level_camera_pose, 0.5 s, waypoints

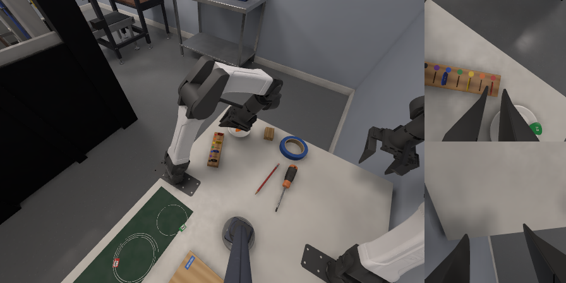R 541 508 255, 0 100 2, -85 -1 52, 75. L 38 528 464, -45 89 9, 19 0 98, 20. Camera 635, 0 82 57, 100 0 0
R635627314500600502415499552075 L509632366455589509519500598020

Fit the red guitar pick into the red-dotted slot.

done
